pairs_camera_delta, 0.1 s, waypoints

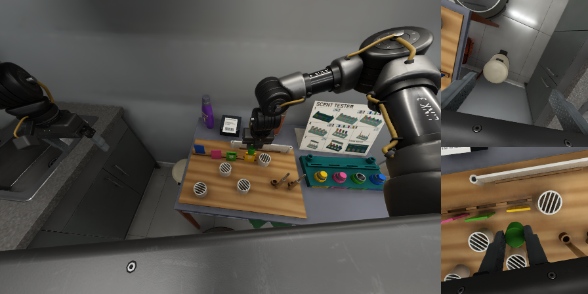R 141 0 647, 1 42 91, 100 3 -2, 28. L -421 1 457, 0 58 82, -100 2 -2, 110. Base. Camera 713, 0 -57 -82

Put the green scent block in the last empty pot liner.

R: position x=+59 y=+8 z=-5 rotation rx=+0.2 ry=-0.1 rz=+0.2 grip=-28 | L: position x=-1 y=+1 z=+1 | base forward=+0 left=+0 turn_left=+0.0
